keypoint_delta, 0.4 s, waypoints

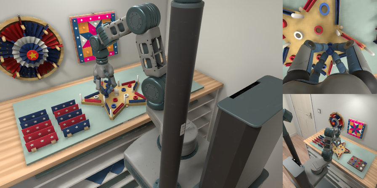R -194 558 898, 0 100 0, -91 0 42, 21, tips 0 -20 156, 21 0 157, 0 21 157, -20 0 157. Base. Camera 630, -1 55 84, 100 1 0

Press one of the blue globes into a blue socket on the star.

R500526501487499506515499493t500519490i470500483m500470482r530500482 B500500500
